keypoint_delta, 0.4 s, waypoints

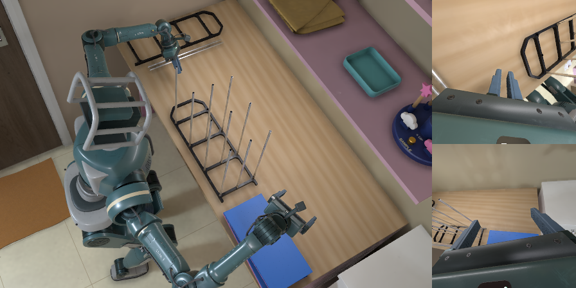R 356 1282 516, 58 57 58, 71 0 -71, 110. L -32 1643 1305, 35 85 -40, -16 -36 -92, 13. Base. Camera 1728, 7 87 49, 100 -8 0

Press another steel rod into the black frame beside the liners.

R500500500 L494514508453537551427526553
